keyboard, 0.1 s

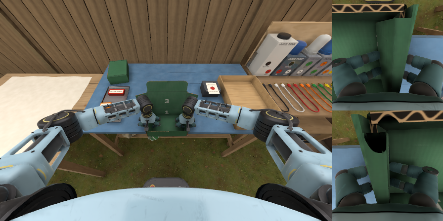R 119 647 338, 1 100 1, -100 1 2, 6, tips 19 -13 106, 19 9 105, -19 10 105, -19 -11 105. L -102 637 336, 1 100 0, -100 1 0, 22, tips 19 19 107, 19 -20 108, -19 -19 107, -19 19 108. Base. Head 0 54. Camera 1444, 0 81 58, 100 0 0

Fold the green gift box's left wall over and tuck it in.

R> x3 middle 0 -1 0 L> x16 thumb 0 -1 -1 index 0 1 0 middle 0 1 -1
